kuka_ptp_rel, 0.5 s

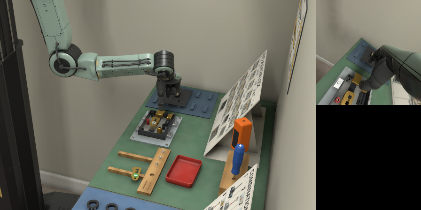R joints -3 4 95 39 -91 -75, 487 153 74, -1 4 -100, 15 99 4, 52, tips 20 7 149, 20 103 150, 8 52 90, -13 49 80. Torso joints 817. Base. Camera 631 -1249 899, -10 85 -52, 99 14 4

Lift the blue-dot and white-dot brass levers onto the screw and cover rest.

PTP_REL {A1 12.62, A2 -1.32, A3 -0.73, A4 0.94, A5 -7.97, A6 -10.66}
GRIP(43.4)
SET_thumb({thumb_x 0.0, thumb_y 3.5, thumb_z 0.1})
SET_index({index_x 0.0, index_y 0.6, index_z 0.0})
SET_middle({middle_x -0.3, middle_y 0.0, middle_z -0.1})
SET_ring({ring_x 0.0, ring_y -0.8, ring_z 0.5})
